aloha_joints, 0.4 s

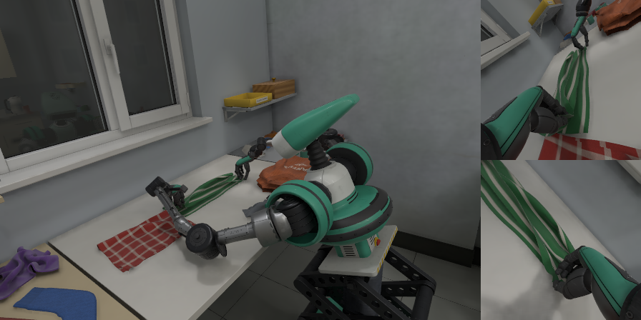R joints 119 58 -99 91 82 -50 20, 684 -246 796, 4 2 -100, 95 31 4, 10, tips 15 34 125, 20 59 125, 4 60 125, -12 60 122, -27 62 109. L joints 87 35 -43 66 93 -72 -46, 714 169 825, 12 -22 -97, -44 86 -25, 0, tips 15 -42 125, 22 -49 125, 2 -47 125, -12 -47 122, -28 -49 109. Torso joints 85. Base. Camera -257 883 1442, 60 -72 -35, -78 -61 -9
[1.521, 0.616, -0.742, 1.151, 1.625, -1.261, -0.802, 0.00, 0.015, -0.042, 0.125, 0.022, -0.049, 0.125, 0.002, -0.047, 0.125, -0.012, -0.047, 0.122, -0.028, -0.049, 0.109, 2.080, 1.005, -1.727, 1.594, 1.427, -0.872, 0.355, 0.11, 0.015, 0.034, 0.125, 0.020, 0.059, 0.125, 0.004, 0.060, 0.125, -0.012, 0.060, 0.122, -0.027, 0.062, 0.109, 0.085, 0.000, 0.000, 0.000]

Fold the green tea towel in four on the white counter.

[1.527, 0.598, -0.721, 1.086, 1.680, -1.326, -0.923, 0.00, 0.019, -0.073, 0.109, 0.019, -0.031, 0.117, 0.005, -0.039, 0.121, -0.012, -0.047, 0.122, -0.028, -0.050, 0.109, 2.079, 1.004, -1.728, 1.593, 1.427, -0.871, 0.355, 0.11, 0.015, 0.034, 0.124, 0.021, 0.059, 0.125, 0.004, 0.060, 0.126, -0.012, 0.060, 0.122, -0.028, 0.062, 0.109, 0.085, 0.000, 0.000, 0.000]
